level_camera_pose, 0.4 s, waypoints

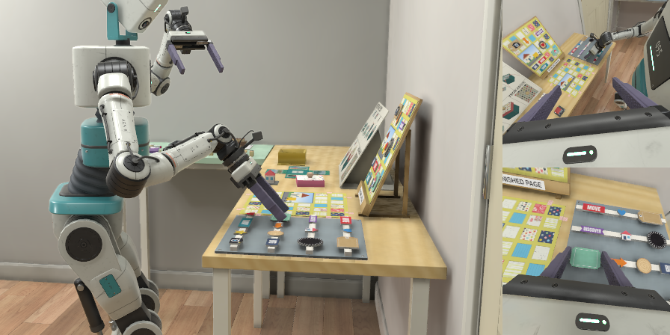R 82 403 1555, 66 75 -9, -13 0 -99, 74. L -162 37 2009, 39 65 -65, -87 3 -50, 128. Base. Camera 1236, 0 18 98, 100 0 0
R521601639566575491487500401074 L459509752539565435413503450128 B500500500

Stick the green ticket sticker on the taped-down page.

R520600639565575491487500401058 L460509752
